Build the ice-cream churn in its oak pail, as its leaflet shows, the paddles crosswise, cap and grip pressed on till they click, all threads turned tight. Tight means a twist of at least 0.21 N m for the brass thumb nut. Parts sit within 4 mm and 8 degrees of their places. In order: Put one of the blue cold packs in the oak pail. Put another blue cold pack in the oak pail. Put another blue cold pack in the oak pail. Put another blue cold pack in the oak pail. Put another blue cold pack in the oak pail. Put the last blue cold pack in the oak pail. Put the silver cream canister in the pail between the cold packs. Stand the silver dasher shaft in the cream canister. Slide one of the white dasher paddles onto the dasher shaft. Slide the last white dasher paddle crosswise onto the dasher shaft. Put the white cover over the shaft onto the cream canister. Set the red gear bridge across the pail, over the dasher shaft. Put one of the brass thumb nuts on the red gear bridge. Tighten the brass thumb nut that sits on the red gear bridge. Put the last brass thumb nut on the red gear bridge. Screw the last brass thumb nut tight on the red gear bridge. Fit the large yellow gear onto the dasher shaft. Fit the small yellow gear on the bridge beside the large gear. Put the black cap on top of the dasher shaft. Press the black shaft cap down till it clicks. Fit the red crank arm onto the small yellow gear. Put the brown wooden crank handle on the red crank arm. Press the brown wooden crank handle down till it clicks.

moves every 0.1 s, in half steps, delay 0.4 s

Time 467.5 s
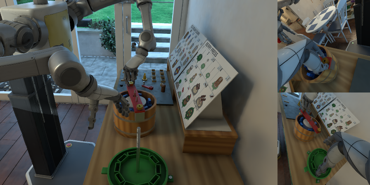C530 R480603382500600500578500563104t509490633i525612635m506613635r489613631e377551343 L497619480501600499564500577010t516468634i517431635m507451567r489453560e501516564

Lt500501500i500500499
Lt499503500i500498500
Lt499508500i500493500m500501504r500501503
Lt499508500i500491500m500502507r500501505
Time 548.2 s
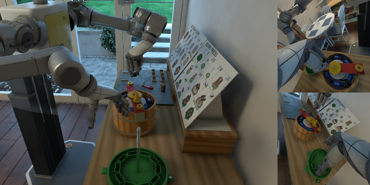C530 R480603383500600500578500563104t509490633i525612635m506613635r489613631e377551343 L502596453500600501573500568005t516464634i517435636m507451568r489453560e504566550

hold
hold
hold
hold
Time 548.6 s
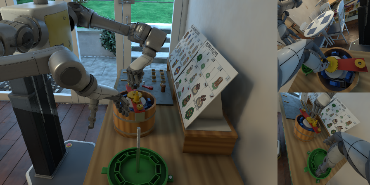C530 R480603383500600500578500563104t509490633i525612635m506613635r489613631e377551343 L503610453500600500573500568005t516464634i517435636m507451568r489453560e503574551

hold
L498500504494500504500
L498504504492500506500
L498506504494500504500
L498508504
L498508502
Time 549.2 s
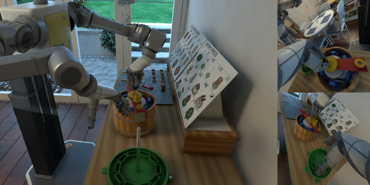C530 R480603383500600500578500563104t509490633i525612635m506613635r489613631e377551343 L503611453500600500573500568005t516464634i517435636m507451568r489453560e502575551

L498506502
L498506502
L498506502
L498506502
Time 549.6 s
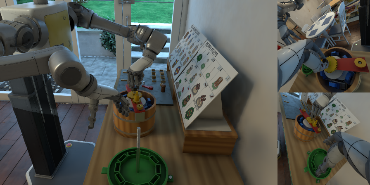C530 R480603383500600500578500563104t509490633i525612635m506613635r489613631e377551343 L503612453498600496573504568005t516464634i517435636m507451568r489453560e502577553

L498506502
hold
hold
Lt503487496i502513495
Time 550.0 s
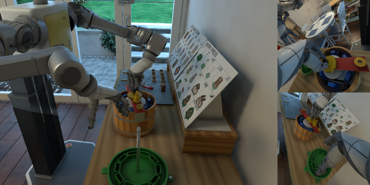C530 R480603383500600500578500563104t509490633i525612635m506613635r489613631e377551343 L503614453498600496573504568005t516464634i517435636m507451568r489453560e501578553

Lt501496499i500505499
Lt500501500i500499500
hold
Lt500501500i500499500
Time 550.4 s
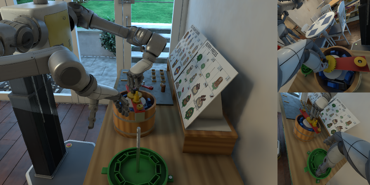C530 R480603383500600500578500563104t509490633i525612635m506613635r489613631e377551343 L502615453498600496573504568005t516464633i517435636m507451568r489453560e501579553

hold
Lt500503500i500497500
Lt499506500i500493499m500501503r500501503
Lt499507500i499493499m500502505r500501506
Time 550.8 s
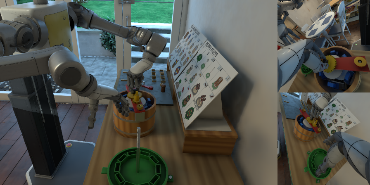C530 R480603383500600500578500563104t509490633i525612635m506613635r489613631e377551343 L503615453498600496573504568008t516466634i517433636m507451568r489453560e501579553

Lt499504501i499496500m500501508r500501506
Lt500500501m500501508r500501506
Lt500499500m500500506r500502505
Li500501500m500500502r500502504
Lm500499502
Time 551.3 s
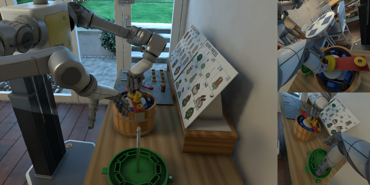C530 R480603383500600500578500563104t509490633i525612635m506613635r489613631e377551343 L503615453498600496573504568015t515471634i517428635m507453571r489454563e501579553

L498494504
L498474504498496500500
L498456504498490502500
L500462504498476506500
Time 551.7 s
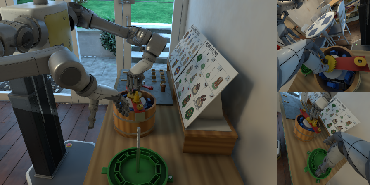C530 R480603383500600500578500563104t509490633i525612635m506613635r489613631e377551343 L503615453498600496573504568016t515472634i516426636m507454578r489456570e501579553

L502478506496460508500
L504488508494452510500
L502488508492450510500
L502490508492450510500
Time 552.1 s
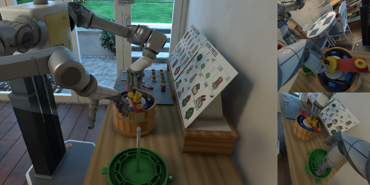C530 R480603383500600500578500563104t509490633i525612635m506613635r489613631e377551343 L502611453497600495571505570016t515472634i516426636m507453580r489457571e502577554

L502490506490450508500
L500490506490450508500
L500490508490452508500
L500492508490460506500
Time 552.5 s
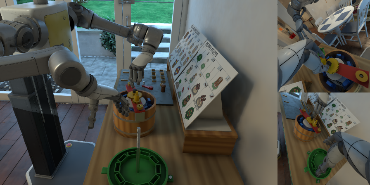C530 R480603383500600500578500563104t509490633i525612635m506613635r489613631e377551343 L503607454493599490545512589016t515472634i516426636m507453580r489457571e500580562

L500494506492470502500
L498496502496482500500
L498498502498494500500
L498498502
